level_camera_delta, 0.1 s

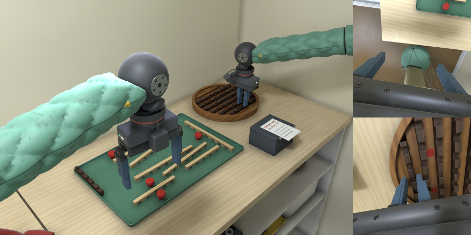R 241 716 1217, 0 100 0, -69 0 72, 19. L -68 471 538, 0 100 0, 81 0 59, 110. Camera 769, -2 54 84, 100 4 0

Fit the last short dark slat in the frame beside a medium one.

R464479474500488500504 L500500499500500500500
